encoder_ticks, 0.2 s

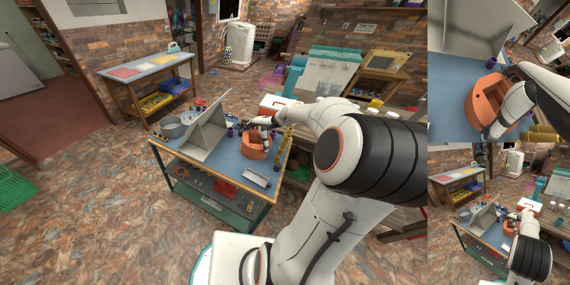R joints 10 11 109 28 43 -78, 639 3 97, 0 0 -100, 87 50 0, 136, tips 22 -26 169, 30 161 169, 5 160 172, -18 155 169, -40 151 143. Torso joints 356. Base. Camera 23 167 666, 70 9 -71, 13 -99 0
2160,2168,3287,2369,2540,1160,136,22,-26,169,30,161,169,5,160,172,-18,155,169,-40,151,143,356,0,0,2048

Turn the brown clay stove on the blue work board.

2177,2194,3246,2365,2635,1027,136,13,-2,173,29,140,176,7,146,175,-16,150,171,-40,151,143,357,0,0,2048
